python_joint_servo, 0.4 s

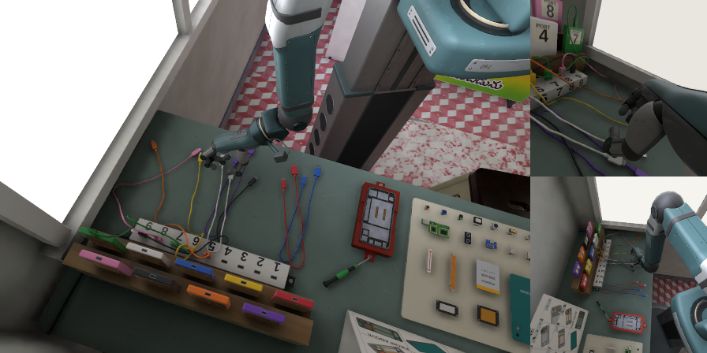R joints 87 79 111 -63 30, 116 -488 861, 32 -31 -90, -35 -92 20, 13, tips 18 27 107, 17 67 107, 6 43 74. Torso joints 863. Base. Camera 497 -503 1599, -43 15 -89, 18 98 7
arm.servo_j([1.517, 1.378, 1.935, -1.103, 0.518])
arm.gripper.move(0.013)
arm.move_thumb(0.018, 0.027, 0.107)
arm.move_index(0.017, 0.067, 0.107)
arm.move_middle(0.006, 0.043, 0.074)
torso.move(0.863)
base.move(0.000, 0.000, 0.000)

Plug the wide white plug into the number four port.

arm.servo_j([1.617, 1.347, 1.925, -0.915, 0.216])
